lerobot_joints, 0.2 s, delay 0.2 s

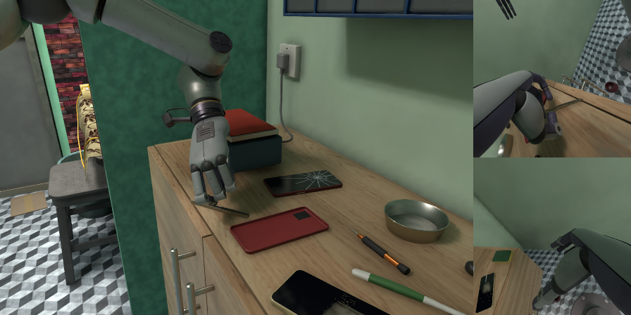R joints -32 18 101 126 -56 -40, 484 -56 246, 44 46 -77, 36 -88 -31, 106, tips 16 -12 136, 28 115 137, 6 116 138, -18 116 134. L joints 26 44 68 30 65 -134, 550 404 15, 33 -5 -94, -5 100 -7, 7, tips 17 -30 113, 25 -72 114, 6 -36 99, -11 -31 88. Camera 659 -131 337, -14 91 -39, 99 14 -2
{"right_j1.pos": -32.1, "right_j2.pos": 18.5, "right_j3.pos": 100.7, "right_j4.pos": 126.2, "right_j5.pos": -55.8, "right_j6.pos": -39.6, "right_grip.pos": 100, "right_thumb_x.pos": 16.4, "right_thumb_y.pos": -12.1, "right_thumb_z.pos": 135.7, "right_index_x.pos": 28.4, "right_index_y.pos": 114.7, "right_index_z.pos": 137.3, "right_middle_x.pos": 5.5, "right_middle_y.pos": 115.8, "right_middle_z.pos": 137.9, "right_ring_x.pos": -17.6, "right_ring_y.pos": 115.8, "right_ring_z.pos": 133.9, "left_j1.pos": 26.2, "left_j2.pos": 43.8, "left_j3.pos": 67.7, "left_j4.pos": 29.8, "left_j5.pos": 64.9, "left_j6.pos": -134.4, "left_grip.pos": 7, "left_thumb_x.pos": 17.3, "left_thumb_y.pos": -30.3, "left_thumb_z.pos": 112.9, "left_index_x.pos": 25.0, "left_index_y.pos": -71.5, "left_index_z.pos": 114.0, "left_middle_x.pos": 5.5, "left_middle_y.pos": -36.4, "left_middle_z.pos": 98.6, "left_ring_x.pos": -10.9, "left_ring_y.pos": -30.9, "left_ring_z.pos": 88.3}

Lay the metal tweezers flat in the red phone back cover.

{"right_j1.pos": -32.1, "right_j2.pos": 18.5, "right_j3.pos": 100.7, "right_j4.pos": 126.2, "right_j5.pos": -55.8, "right_j6.pos": -39.6, "right_grip.pos": 100, "right_thumb_x.pos": 16.4, "right_thumb_y.pos": -12.1, "right_thumb_z.pos": 135.7, "right_index_x.pos": 28.4, "right_index_y.pos": 114.7, "right_index_z.pos": 137.3, "right_middle_x.pos": 5.5, "right_middle_y.pos": 115.7, "right_middle_z.pos": 137.9, "right_ring_x.pos": -17.6, "right_ring_y.pos": 115.8, "right_ring_z.pos": 133.9, "left_j1.pos": 26.6, "left_j2.pos": 45.4, "left_j3.pos": 66.0, "left_j4.pos": 29.1, "left_j5.pos": 67.3, "left_j6.pos": -136.7, "left_grip.pos": 7, "left_thumb_x.pos": 16.7, "left_thumb_y.pos": -30.1, "left_thumb_z.pos": 113.2, "left_index_x.pos": 24.7, "left_index_y.pos": -71.7, "left_index_z.pos": 114.1, "left_middle_x.pos": 5.5, "left_middle_y.pos": -36.4, "left_middle_z.pos": 98.8, "left_ring_x.pos": -10.9, "left_ring_y.pos": -31.0, "left_ring_z.pos": 88.5}
